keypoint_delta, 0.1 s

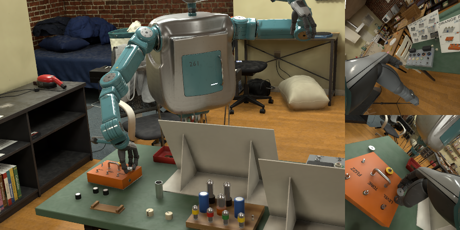R -212 746 1667, 0 100 0, 45 0 89, 24, tips 15 27 124, 24 66 125, 6 66 125. L 515 315 1960, 0 100 0, -41 0 91, 96, tips 15 12 123, 21 -106 124, 4 -106 125. Base. Camera 807, -2 31 95, 100 6 0

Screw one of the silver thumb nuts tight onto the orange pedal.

R500500500502500506497500494t500503500i500495500m500495500 L500500500 B500500500
